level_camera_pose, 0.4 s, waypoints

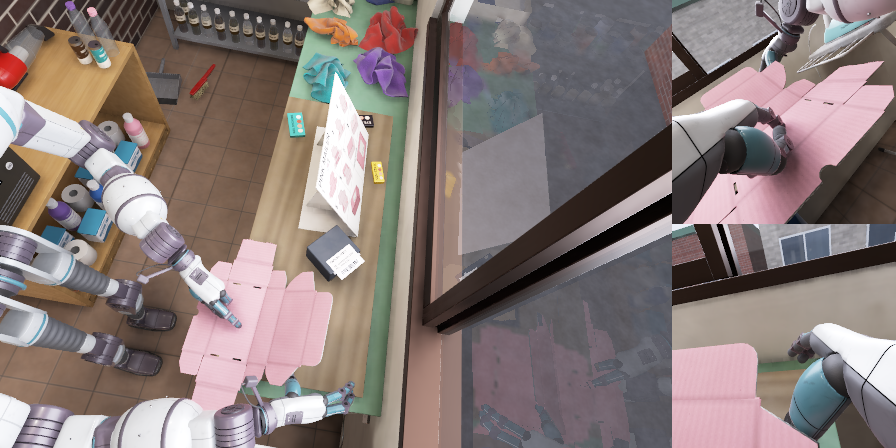R 71 1052 74, 34 71 62, 93 -15 -33, 119, tips 24 -24 146, 30 140 147, 6 141 149. L -209 1129 268, 30 93 -20, -78 36 51, 0, tips 44 -96 118, 40 -138 149, 7 -50 80. Base. Camera 1949, 10 90 43, 99 -11 0
R518763269534571562593485467119t500500500i500500500m500500500 L448782317530593480422536551000t500500500i500500500m500500500 B500500500

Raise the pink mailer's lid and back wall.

R509753274515572567599493485119t498499499m501501500 L448784317527594482421533552000t500501500i500508503
